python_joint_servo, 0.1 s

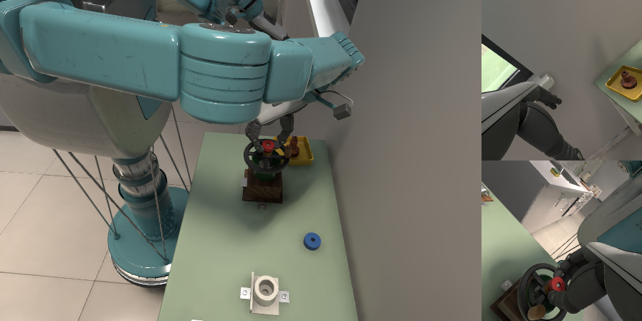R joints 99 21 -109 78 124 -98 -133, 425 -145 956, 0 1 -100, -99 -10 0, 19, tips 15 30 123, 24 65 125, 6 64 124. L joints 43 36 -42 136 27 -108 57, 422 164 984, 0 0 -100, -100 0 0, 96, tips 15 12 123, 21 -106 124, 4 -106 125. Torso joints 328. Base. Camera 386 -591 1387, -3 67 -74, 100 8 2
right.servo_j([1.723, 0.366, -1.904, 1.353, 2.162, -1.706, -2.325])
right.gripper.move(0.019)
right.move_thumb(0.015, 0.030, 0.123)
right.move_index(0.024, 0.065, 0.125)
right.move_middle(0.006, 0.064, 0.124)
left.servo_j([0.743, 0.622, -0.732, 2.379, 0.465, -1.889, 0.995])
left.gripper.move(0.096)
left.move_thumb(0.015, 0.012, 0.123)
left.move_index(0.021, -0.106, 0.124)
left.move_middle(0.004, -0.106, 0.125)
torso.move(0.328)
base.move(0.000, 0.000, 0.000)

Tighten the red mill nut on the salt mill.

right.servo_j([1.728, 0.503, -1.898, 1.419, 2.274, -1.504, -1.985])
right.gripper.move(0.004)
right.move_thumb(0.017, 0.046, 0.118)
right.move_index(0.023, 0.057, 0.122)
right.move_middle(0.006, 0.058, 0.122)
left.servo_j([0.749, 0.620, -0.730, 2.383, 0.468, -1.897, 0.996])
torso.move(0.327)
